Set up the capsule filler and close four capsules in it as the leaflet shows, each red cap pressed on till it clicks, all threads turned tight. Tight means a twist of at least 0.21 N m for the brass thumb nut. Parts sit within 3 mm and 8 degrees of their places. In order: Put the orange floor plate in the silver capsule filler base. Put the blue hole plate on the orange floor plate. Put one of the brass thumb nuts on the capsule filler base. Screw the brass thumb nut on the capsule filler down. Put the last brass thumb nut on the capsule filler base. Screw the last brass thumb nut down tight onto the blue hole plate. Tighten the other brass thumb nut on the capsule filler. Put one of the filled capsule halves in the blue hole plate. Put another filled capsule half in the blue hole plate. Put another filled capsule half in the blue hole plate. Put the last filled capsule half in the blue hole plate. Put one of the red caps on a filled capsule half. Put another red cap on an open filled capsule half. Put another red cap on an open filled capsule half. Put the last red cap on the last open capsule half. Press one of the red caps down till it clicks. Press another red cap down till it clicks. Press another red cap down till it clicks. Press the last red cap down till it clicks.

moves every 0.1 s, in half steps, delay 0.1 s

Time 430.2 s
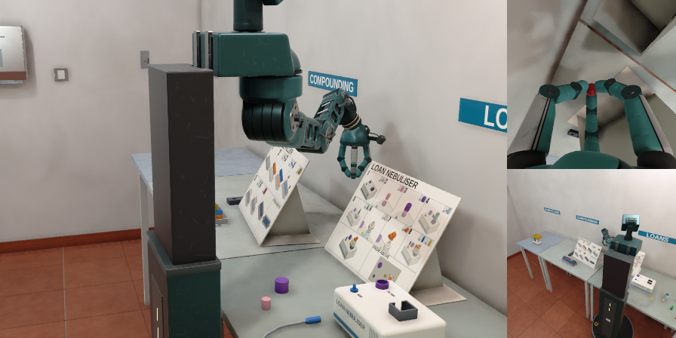C513 R577607705500600500406500466011t500486651i512507651m488507651e537564639

R500456500e500456500
R500456500e500456500
R500458500e500458500
R500460500e500460500
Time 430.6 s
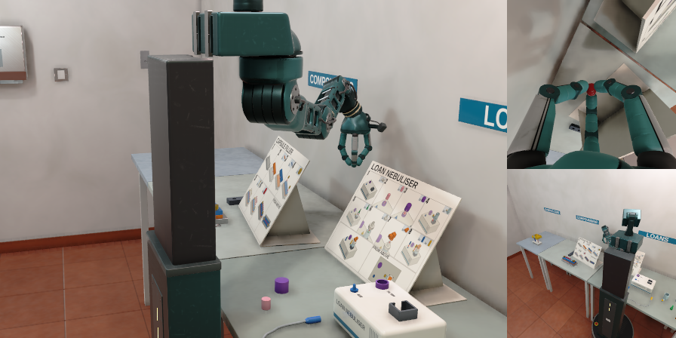C513 R577597705500600500406500466011t500486651i512507651m488507651e537555639

R500460500e500460500
R499458499e500460500
R499456499e500458500
R500456500e500456500
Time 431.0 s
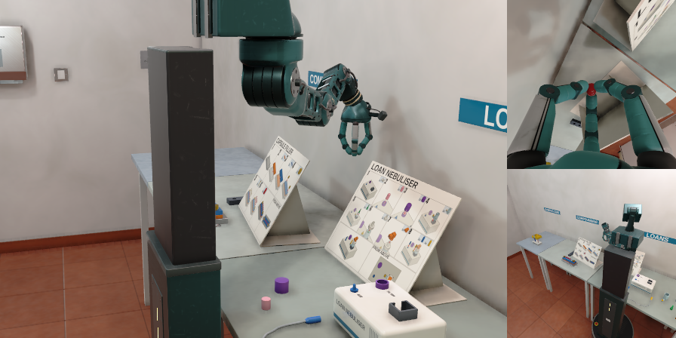C513 R577588705500600500406500466011t500486651i512507651m488507651e537546639

R500458500e500456500
R500462500e501458499
R500468500e501462499
R501476499e501470499
